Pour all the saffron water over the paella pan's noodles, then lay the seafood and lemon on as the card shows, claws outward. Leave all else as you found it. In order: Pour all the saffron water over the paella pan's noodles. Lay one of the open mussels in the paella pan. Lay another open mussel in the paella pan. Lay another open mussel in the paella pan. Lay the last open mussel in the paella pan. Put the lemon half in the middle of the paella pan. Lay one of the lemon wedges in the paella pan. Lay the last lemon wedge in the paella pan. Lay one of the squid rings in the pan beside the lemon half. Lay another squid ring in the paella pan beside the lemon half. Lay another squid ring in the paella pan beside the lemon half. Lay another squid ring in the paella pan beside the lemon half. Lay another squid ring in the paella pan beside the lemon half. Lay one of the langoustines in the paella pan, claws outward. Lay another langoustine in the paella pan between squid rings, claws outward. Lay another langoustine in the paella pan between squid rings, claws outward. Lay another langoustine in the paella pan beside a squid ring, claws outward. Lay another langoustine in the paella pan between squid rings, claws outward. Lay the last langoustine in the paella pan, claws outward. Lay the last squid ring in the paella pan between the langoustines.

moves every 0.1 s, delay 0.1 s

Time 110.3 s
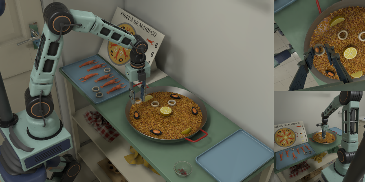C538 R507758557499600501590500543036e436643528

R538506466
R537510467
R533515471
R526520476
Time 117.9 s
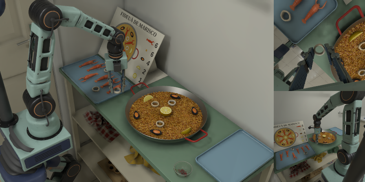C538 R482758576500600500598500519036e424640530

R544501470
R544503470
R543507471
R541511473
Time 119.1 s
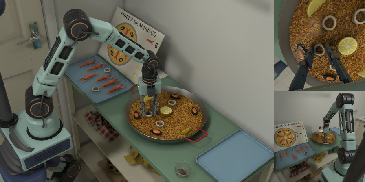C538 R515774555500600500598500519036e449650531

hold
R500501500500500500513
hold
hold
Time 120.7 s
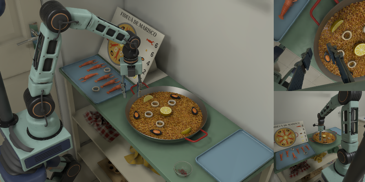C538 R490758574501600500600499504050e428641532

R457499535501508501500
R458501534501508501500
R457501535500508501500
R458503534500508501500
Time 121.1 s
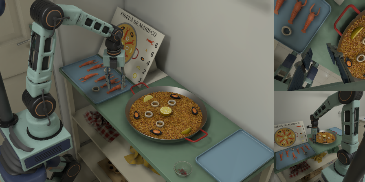C538 R471758589500600500600500492050e422640534

R457505534501508500500
R459508533501508500500
R463513530500507501500
R471517524500505501500
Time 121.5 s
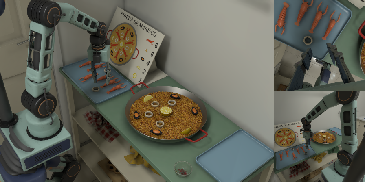C538 R453761603501600499598499480050e420641539

R483517514
R491514507501501501500
R497508502
hold
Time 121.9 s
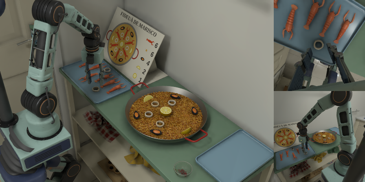C538 R448767607500600499597500478050e422642543

R500500500
hold
R500501500500500500504
R500505501
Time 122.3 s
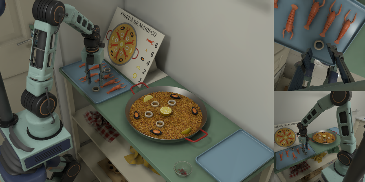C538 R448767607500600500597500478051e422642543

R499511501
R499518501
R499522500
R500519500
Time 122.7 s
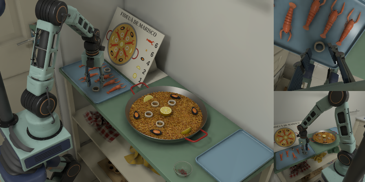C538 R448773607500600500597500478054e424644546

R500513500
R500506500
hold
hold
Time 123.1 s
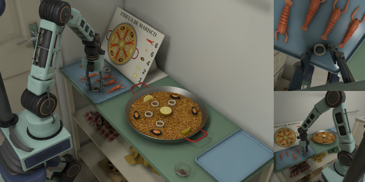C538 R448778607500600500597500478054e426645549

R500500500500500500476
hold
hold
hold
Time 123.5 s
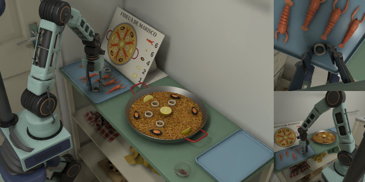C538 R448778607500600500597500478042e426645549

hold
hold
R501497500500500500492
R501491500
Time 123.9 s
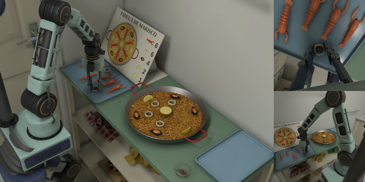C538 R448778607500600500597500478036e426645549

R503480499
R507470497
R517466492500502500500
R531468485500504500500
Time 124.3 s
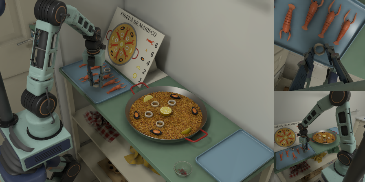C538 R452766606500600500597500476036e422642542

R542475480500506500500
R548484478500507500500
R549491478499507500500
R551495477499507500500
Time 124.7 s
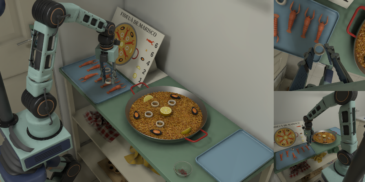C538 R471758597499600500595501467036e425642538

R552498477500508499500
R551500477500508499500
R550500477500508499500
R552500476500508499500
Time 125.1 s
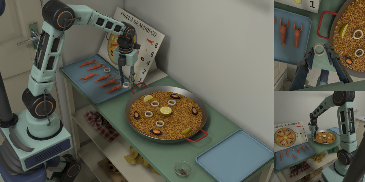C538 R491757588499600500591501458036e431644538

R552500476500508499500
R550500477500507499500
R550500477499507499500
R551500477500508499500
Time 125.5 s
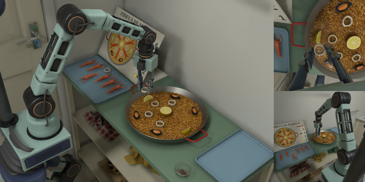C538 R514757578500600500585501448036e443648539

R551502477500508499500
R551503476500507499500
R550506478500507499500
R549509478500508499500
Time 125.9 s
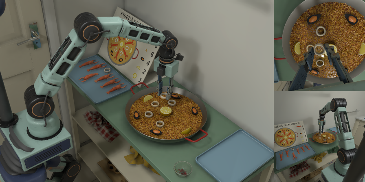C538 R539758567499600500578500437036e460660539

R543515480500506499500
R536520484500504499500
R524524489
R513525495
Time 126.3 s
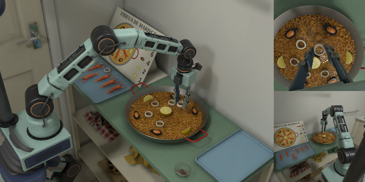C538 R554767560499600500573500432036e473672539

R504521499
R500516500
R499510500
hold
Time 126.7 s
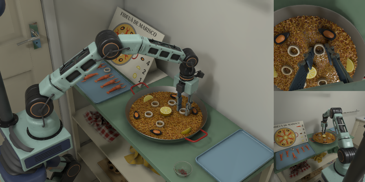C538 R555774560500600500574500432036e474674539

hold
hold
hold
R500500501500500500511
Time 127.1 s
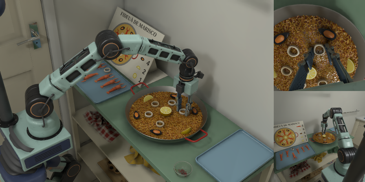C538 R555774560500600500574500432036e474674539

hold
R500500500
hold
R500497499
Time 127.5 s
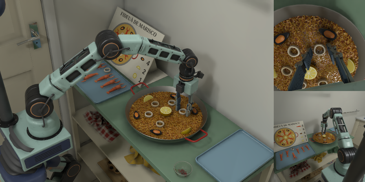C538 R555774560500600500574500432047e474674539

R500490500
R497481502
R492473506
R481472513500501500500
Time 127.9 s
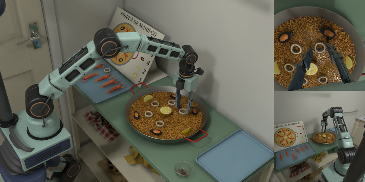C538 R554768560500600500573500432047e473672539

R468475521
R459482526500502501500
R456488530500502501500
R455494530500502501500
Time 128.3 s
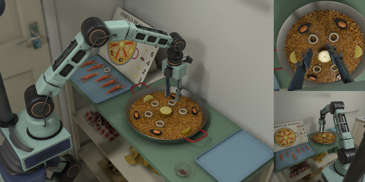C538 R537758571501600500572500430047e459659541

R455497530500502501500
R454498530500502501500
R454499531500502501500
R455500530500502501500
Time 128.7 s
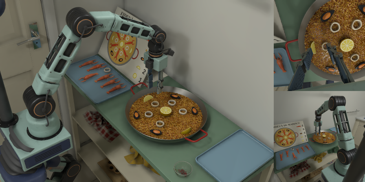C538 R517757584501600500569500428047e447652544

R455501530500502501500
R454501531500502500500
R454502530500502500500
R455504530500502501500
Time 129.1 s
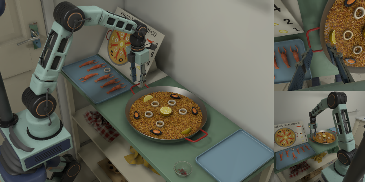C538 R497758597501600500567499426047e437648546

R456506529500502501500
R460510527
R465515523501501501500
R476517516
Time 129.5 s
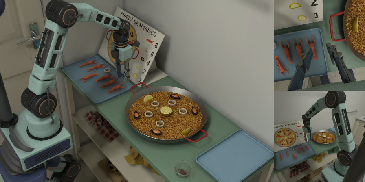C538 R481761608501600500566499425047e432647549

R487516509
R495511504
hold
R500501500
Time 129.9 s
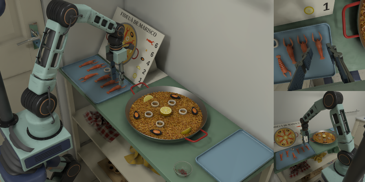C538 R476767611500600500565500424047e432648552

hold
hold
R499505500500501500486
R498512501
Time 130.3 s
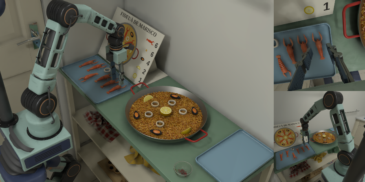C538 R476768611500600500565500424046e432648552

R498519501500501500500
R499523500500501500500
R500519500
R500513500
